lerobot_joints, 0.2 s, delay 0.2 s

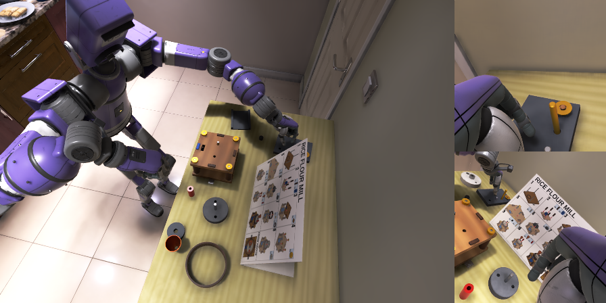R joints 136 69 -79 114 102 -77 12, 458 -215 1163, 0 0 -100, 80 61 0, 28, tips 15 17 124, 15 76 125, 6 44 74, -10 40 66. L joints 105 35 -84 63 45 -65 98, 728 272 927, 27 -21 -94, -60 -80 0, 12, tips 15 -27 124, 16 -66 125, 6 -43 74, -10 -40 66. Torso joints 423. Base. Camera 798 -405 1786, -27 48 -83, 87 50 1
{"right_j1.pos": 136.3, "right_j2.pos": 68.9, "right_j3.pos": -79.4, "right_j4.pos": 114.4, "right_j5.pos": 101.7, "right_j6.pos": -76.8, "right_j7.pos": 12.2, "right_grip.pos": 29, "right_thumb_x.pos": 14.9, "right_thumb_y.pos": 17.2, "right_thumb_z.pos": 124.3, "right_index_x.pos": 15.2, "right_index_y.pos": 76.4, "right_index_z.pos": 125.3, "right_middle_x.pos": 6.3, "right_middle_y.pos": 43.8, "right_middle_z.pos": 73.9, "right_ring_x.pos": -9.8, "right_ring_y.pos": 40.4, "right_ring_z.pos": 65.8, "left_j1.pos": 105.3, "left_j2.pos": 34.6, "left_j3.pos": -84.3, "left_j4.pos": 62.6, "left_j5.pos": 44.8, "left_j6.pos": -64.7, "left_j7.pos": 97.8, "left_grip.pos": 13, "left_thumb_x.pos": 14.7, "left_thumb_y.pos": -27.3, "left_thumb_z.pos": 124.1, "left_index_x.pos": 15.6, "left_index_y.pos": -65.7, "left_index_z.pos": 125.2, "left_middle_x.pos": 5.8, "left_middle_y.pos": -43.2, "left_middle_z.pos": 74.0, "left_ring_x.pos": -9.9, "left_ring_y.pos": -40.0, "left_ring_z.pos": 66.2, "t1.pos": 422.9, "forward.pos": 0.0, "left.pos": 0.0, "turn_left.pos": 0.0}

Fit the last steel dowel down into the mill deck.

{"right_j1.pos": 136.3, "right_j2.pos": 68.9, "right_j3.pos": -79.4, "right_j4.pos": 114.4, "right_j5.pos": 101.7, "right_j6.pos": -76.8, "right_j7.pos": 12.2, "right_grip.pos": 29, "right_thumb_x.pos": 15.0, "right_thumb_y.pos": 17.1, "right_thumb_z.pos": 124.3, "right_index_x.pos": 15.3, "right_index_y.pos": 76.4, "right_index_z.pos": 125.3, "right_middle_x.pos": 6.3, "right_middle_y.pos": 43.8, "right_middle_z.pos": 73.6, "right_ring_x.pos": -9.8, "right_ring_y.pos": 40.4, "right_ring_z.pos": 65.9, "left_j1.pos": 102.7, "left_j2.pos": 30.5, "left_j3.pos": -84.2, "left_j4.pos": 55.8, "left_j5.pos": 43.1, "left_j6.pos": -60.7, "left_j7.pos": 97.8, "left_grip.pos": 12, "left_thumb_x.pos": 15.3, "left_thumb_y.pos": -27.9, "left_thumb_z.pos": 124.6, "left_index_x.pos": 15.4, "left_index_y.pos": -66.1, "left_index_z.pos": 125.2, "left_middle_x.pos": 5.7, "left_middle_y.pos": -43.1, "left_middle_z.pos": 74.0, "left_ring_x.pos": -9.9, "left_ring_y.pos": -40.0, "left_ring_z.pos": 66.3, "t1.pos": 422.9, "forward.pos": -0.1, "left.pos": 0.0, "turn_left.pos": 0.0}
